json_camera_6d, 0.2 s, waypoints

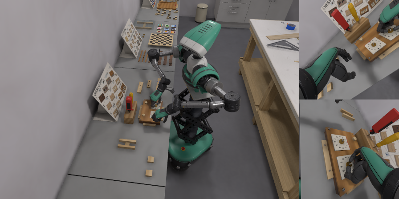R 50 53 1780, -1 73 68, -76 43 -48, 7, tips 17 31 106, 18 62 108, 6 45 63, -10 43 56, -22 42 51. L 74 149 1549, -1 73 68, 97 18 -18, 44, tips 15 -17 124, 24 -77 125, 7 -77 125, -10 -40 66, -21 -39 59. Base. Camera 2155, 1 -73 -68
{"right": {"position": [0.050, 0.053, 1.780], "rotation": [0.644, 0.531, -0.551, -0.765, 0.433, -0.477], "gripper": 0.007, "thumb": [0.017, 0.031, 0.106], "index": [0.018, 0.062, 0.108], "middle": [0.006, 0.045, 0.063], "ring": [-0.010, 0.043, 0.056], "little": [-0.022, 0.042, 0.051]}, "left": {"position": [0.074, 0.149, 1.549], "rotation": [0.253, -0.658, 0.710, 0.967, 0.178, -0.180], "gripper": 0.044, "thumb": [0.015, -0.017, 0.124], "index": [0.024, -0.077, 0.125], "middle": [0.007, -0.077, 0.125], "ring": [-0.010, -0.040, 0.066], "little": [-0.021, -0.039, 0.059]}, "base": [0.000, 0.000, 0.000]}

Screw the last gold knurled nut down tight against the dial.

{"right": {"position": [0.053, 0.054, 1.780], "rotation": [0.175, 0.675, -0.717, -0.984, 0.108, -0.139], "gripper": 0.000, "thumb": [0.018, 0.038, 0.102], "index": [0.019, 0.052, 0.103], "middle": [0.006, 0.045, 0.063], "ring": [-0.011, 0.044, 0.055], "little": [-0.022, 0.042, 0.051]}, "left": {"position": [0.074, 0.149, 1.549], "rotation": [0.253, -0.658, 0.709, 0.967, 0.179, -0.179], "gripper": 0.044, "thumb": [0.015, -0.018, 0.124], "index": [0.024, -0.076, 0.125], "middle": [0.007, -0.077, 0.125], "ring": [-0.010, -0.040, 0.065], "little": [-0.021, -0.039, 0.060]}, "base": [0.000, 0.000, 0.000]}
